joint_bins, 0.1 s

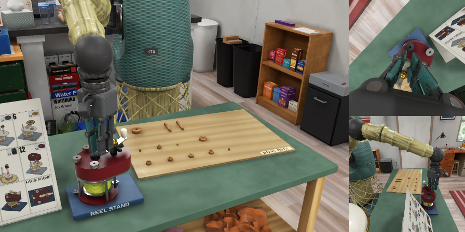R joints 120 5 26 58 -27 -68 53, 969 -104 186, 0 0 -100, -53 -85 0, 14. Torso joints 548. Camera 1755 49 631, -91 3 -42, 3 100 2

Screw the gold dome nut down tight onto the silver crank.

129 128 126 130 129 130 135 14 128
